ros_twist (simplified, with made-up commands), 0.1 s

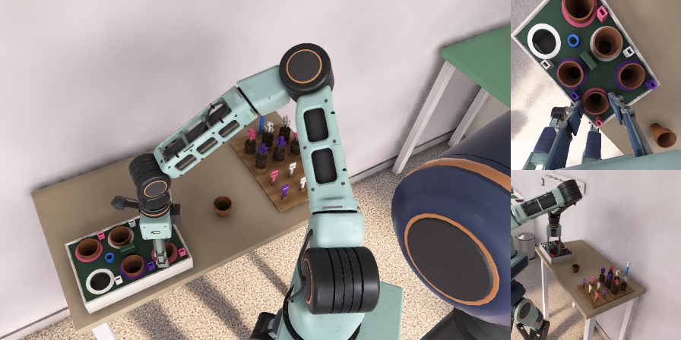R 414 -102 74, 0 0 -100, 38 -93 0, 57. Base. Camera 117 355 1018, 13 -63 -77, -96 -28 7

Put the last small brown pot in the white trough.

twist: {linear: {x: -0.011, y: -0.017, z: 0.060}, angular: {x: 0.00, y: 0.00, z: 0.00}}
gripper: {position: 0.057}
cmd_vel: {linear: {x: 0.000, y: 0.000}, angular: {z: 0.00}}
